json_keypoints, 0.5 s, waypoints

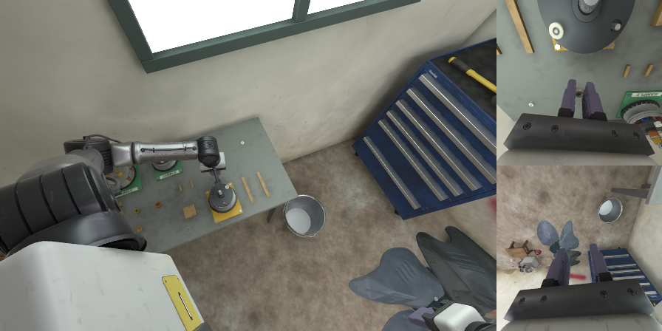R 399 -230 429, 0 1 -100, 16 99 1, 35. L 287 411 102, 1 0 -100, -89 46 0, 15. Base. Head 54 65. Camera 195 49 899, 24 34 -91, 81 -58 0
{"right": {"points": [398.4, -230.6, 548.9, 394.4, -257.2, 428.7, 403.4, -202.8, 429.1]}, "left": {"points": [286.5, 410.5, 222.4, 271.7, 418.8, 102.3, 302.7, 403.0, 102.4]}, "base": [0.0, 0.0, 0.000], "head": [0.950, 1.136]}

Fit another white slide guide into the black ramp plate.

{"right": {"points": [398.5, -230.5, 548.8, 394.5, -257.1, 428.7, 403.6, -202.7, 429.0]}, "left": {"points": [227.9, 345.9, 235.4, 216.2, 356.3, 115.3, 240.5, 335.0, 115.4]}, "base": [-0.1, 0.1, 0.000]}
